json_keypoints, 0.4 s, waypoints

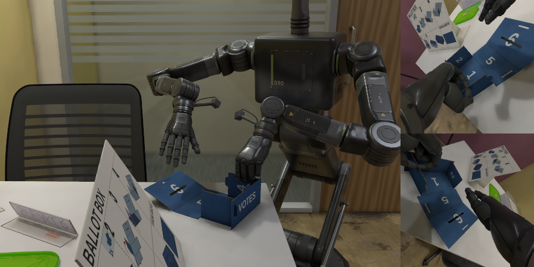R 484 -181 105, 10 -6 -99, 84 54 5, 29, tips 60 101 75, 26 143 98, 4 147 108, -18 138 104, -41 118 89. L 450 19 61, 0 -4 -100, -100 6 0, 0, tips 17 -34 107, 20 -47 105, 6 -45 63, -10 -43 56, -22 -42 51. Base. Camera 1323 462 483, -79 -54 -27, -56 83 0
{"right": {"points": [472.0, -173.5, 224.3, 463.9, -193.9, 103.9, 504.9, -167.7, 106.5], "thumb": [60.0, 101.3, 75.2], "index": [26.4, 142.7, 98.2], "middle": [4.4, 147.3, 107.7], "ring": [-17.5, 138.3, 104.4], "little": [-41.1, 118.2, 89.5]}, "left": {"points": [449.5, 23.5, 181.1, 439.7, 19.2, 61.1, 459.7, 18.1, 61.2], "thumb": [17.3, -33.5, 106.8], "index": [20.2, -46.9, 105.0], "middle": [6.5, -44.6, 63.2], "ring": [-10.2, -42.8, 55.8], "little": [-22.1, -42.1, 50.8]}, "base": [0.0, 0.0, 0.000]}

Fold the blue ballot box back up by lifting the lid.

{"right": {"points": [472.3, -173.8, 223.9, 476.1, -186.5, 104.2, 493.0, -175.8, 105.3], "thumb": [35.0, 79.3, 94.0], "index": [28.8, 112.4, 120.4], "middle": [5.2, 39.2, 69.2], "ring": [-10.2, 36.0, 65.1], "little": [-23.0, 35.8, 68.1]}, "left": {"points": [448.7, 22.9, 171.7, 438.3, 19.2, 51.8, 458.2, 18.0, 51.7], "thumb": [19.2, -46.4, 98.3], "index": [23.4, -32.8, 95.3], "middle": [6.5, -44.6, 63.1], "ring": [-10.6, -42.3, 55.6], "little": [-21.7, -42.1, 50.7]}}
